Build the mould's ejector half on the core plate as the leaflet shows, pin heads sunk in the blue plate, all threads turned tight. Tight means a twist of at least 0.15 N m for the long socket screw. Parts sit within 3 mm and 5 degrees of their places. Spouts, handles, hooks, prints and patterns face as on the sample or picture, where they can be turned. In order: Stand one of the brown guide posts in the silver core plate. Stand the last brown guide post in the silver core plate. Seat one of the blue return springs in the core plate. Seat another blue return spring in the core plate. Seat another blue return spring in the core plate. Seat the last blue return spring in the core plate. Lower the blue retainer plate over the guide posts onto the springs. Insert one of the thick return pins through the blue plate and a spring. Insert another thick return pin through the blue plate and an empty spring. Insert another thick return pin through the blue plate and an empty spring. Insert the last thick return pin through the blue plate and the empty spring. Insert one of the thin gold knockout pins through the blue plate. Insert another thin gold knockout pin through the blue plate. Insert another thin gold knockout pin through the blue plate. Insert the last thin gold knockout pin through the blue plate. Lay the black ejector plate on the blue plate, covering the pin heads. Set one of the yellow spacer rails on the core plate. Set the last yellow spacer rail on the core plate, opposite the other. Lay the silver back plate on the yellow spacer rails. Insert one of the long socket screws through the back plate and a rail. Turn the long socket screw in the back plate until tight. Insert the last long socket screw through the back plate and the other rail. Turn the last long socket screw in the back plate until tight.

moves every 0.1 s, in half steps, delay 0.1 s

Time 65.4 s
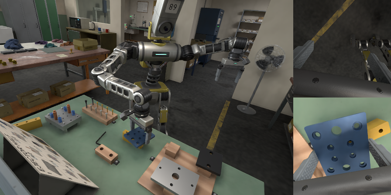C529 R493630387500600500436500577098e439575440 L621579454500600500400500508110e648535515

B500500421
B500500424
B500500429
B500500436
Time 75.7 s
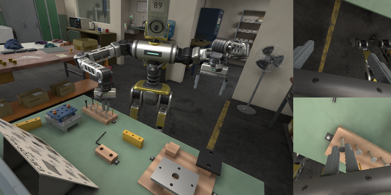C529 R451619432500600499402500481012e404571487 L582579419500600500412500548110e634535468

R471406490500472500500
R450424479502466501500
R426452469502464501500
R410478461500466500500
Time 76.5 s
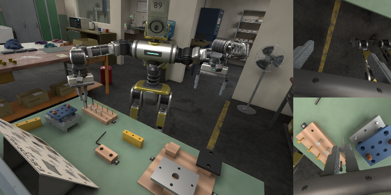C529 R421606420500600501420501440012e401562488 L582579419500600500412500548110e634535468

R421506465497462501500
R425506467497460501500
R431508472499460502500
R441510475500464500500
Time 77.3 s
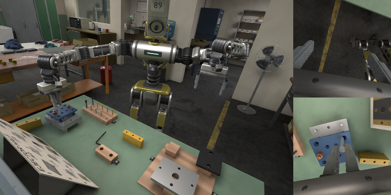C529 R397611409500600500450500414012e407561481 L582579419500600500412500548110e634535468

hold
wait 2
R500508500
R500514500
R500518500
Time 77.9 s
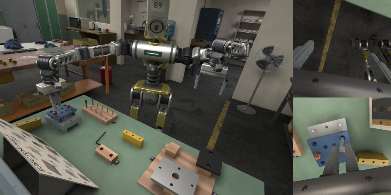C529 R397612409500600500450500414012e407562481 L582579419500600500412500548110e634535468

R500516500
R500510500
hold
hold
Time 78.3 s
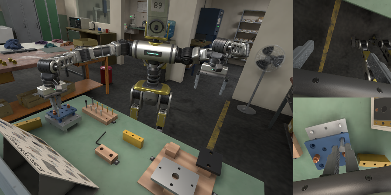C529 R397615409500600500450500414012e407563481 L582579419500600500412500548110e634535468

R500516500
R500532500
R500544500
R500544500
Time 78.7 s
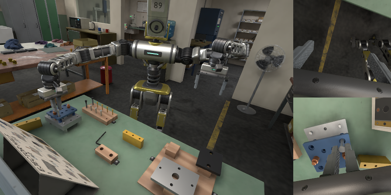C529 R397620409500600500450500414012e407565481 L582579419500600500412500548110e634535468

R500534500
R500522500
R500510500
hold
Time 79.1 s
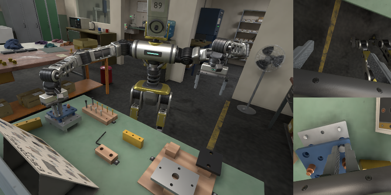C529 R397626409500600500450500414012e408568481 L582579419500600500412500548110e634535468

hold
hold
R500500500500500500510
R500500500500500500508
hold
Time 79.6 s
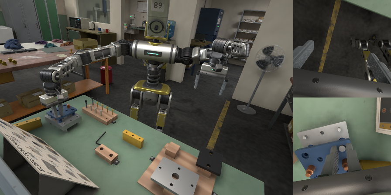C529 R397626409500600500450500414022e408568481 L582579419500600500412500548110e634535468

hold
R502486501
R502462501
R518448509
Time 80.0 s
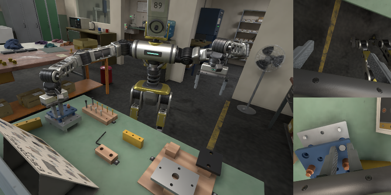C529 R397624410500600500450500414020e407566481 L582579419500600500412500548110e634535468

R543450526500502500500
R564470541500502500505
R576496550
R581516552501502498500
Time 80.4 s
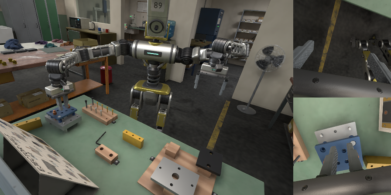C529 R407615416500600499449499414025e401565489 L582579419500600500412500548110e634535468

R583522553
R583522553
R583524553503502499500
R584526551
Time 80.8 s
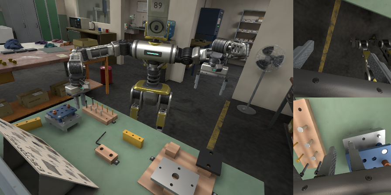C529 R424620427500600500448500414025e398568495 L582579419500600500412500548110e634535468

R582526551501502498500
R570528544
R551532532
R531528518
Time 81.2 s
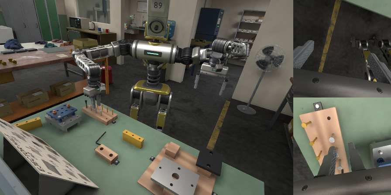C529 R440625437500600500447500415025e398572496 L582579419500600500412500548110e634535468

hold
R502502501500500500500
hold
hold
R497510501
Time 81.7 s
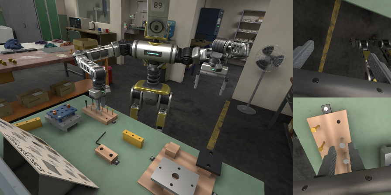C529 R442628438500600500447500415025e399572496 L582579419500600500412500548110e634535468

R497518501
R499524502
R500522500
R500516500
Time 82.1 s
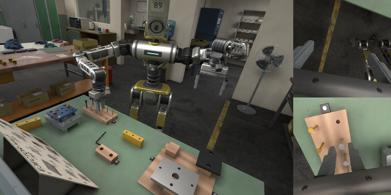C529 R442632439500600500447500415025e399574496 L582579419500600500412500548110e634535468

hold
hold
R500498500500500500475
hold
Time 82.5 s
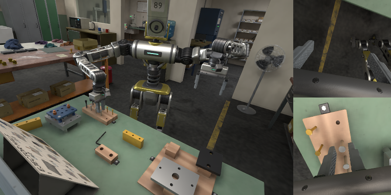C529 R442633439500600500447500415025e399574496 L582579419500600500412500548110e634535468

hold
hold
R500496500
R500472500
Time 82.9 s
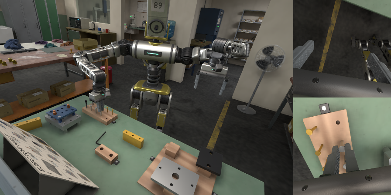C529 R442633439500600500447500415012e399574496 L582579419500600500412500548110e634535468

R500444500
R496418498e493462496
R488404496
R465412489
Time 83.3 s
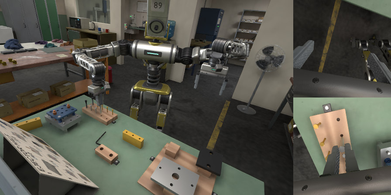C529 R441617438500600500447500415012e398567496 L582579419500600500412500548110e634535468

R438432480500498500500
R416462471
R404486467500498500500
R398498466
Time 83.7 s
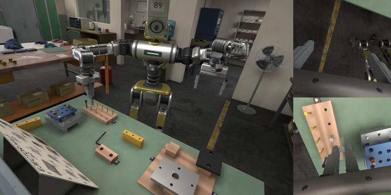C529 R425608433501600500448501415012e396563498 L582579419500600500412500548110e634535468

R403502466499498502500
R420514473499498502500
R445522481499498502500
R471518490
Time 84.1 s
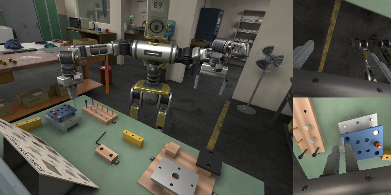C529 R408610427500600500449500414012e396563498 L582579419500600500412500548110e634535468

hold
hold
hold
R500500500
hold
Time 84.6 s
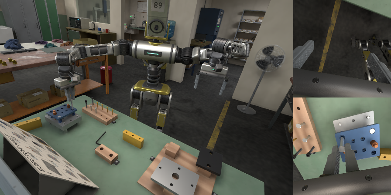C529 R407611427500600500449500414012e396563498 L582579419500600500412500548110e634535468

R500504500
R500512500
R498518499
R498518499
R500514500
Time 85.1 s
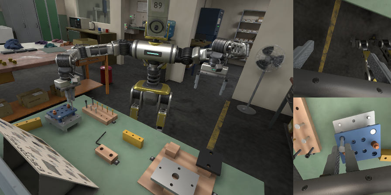C529 R406613427500600500449500414012e396565498 L582579419500600500412500548110e634535468

hold
hold
R500500500
hold
R500508500
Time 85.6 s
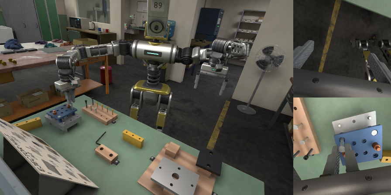C529 R407615427500600500449500414012e396565498 L582579419500600500412500548110e634535468

R500524500
R500538500
R500546500
R500540500
